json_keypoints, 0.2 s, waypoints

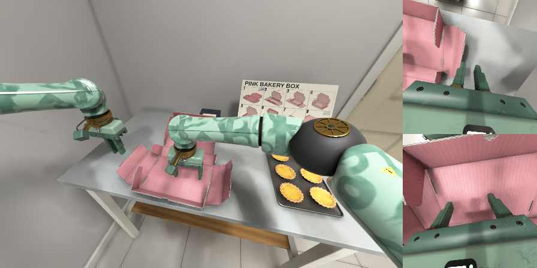R 487 129 36, 1 1 -100, -7 100 1, 79. L 489 391 108, 0 -5 -100, 4 100 -5, 20. Base. Head 12 37. Camera 200 19 457, 78 16 -61, 20 -98 0
{"right": {"points": [486.1, 127.9, 155.9, 490.2, 79.7, 35.4, 483.6, 178.3, 36.3]}, "left": {"points": [488.7, 397.5, 228.0, 489.3, 411.4, 107.1, 487.8, 371.3, 109.1]}, "base": [0.0, 0.0, 0.000], "head": [0.205, 0.651]}

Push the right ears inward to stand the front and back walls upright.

{"right": {"points": [490.6, 118.4, 201.3, 507.8, 72.2, 80.0, 470.6, 170.2, 82.7]}, "left": {"points": [485.0, 406.7, 227.5, 485.7, 425.6, 107.3, 484.2, 385.5, 107.7]}, "base": [-0.1, 0.0, 0.000]}
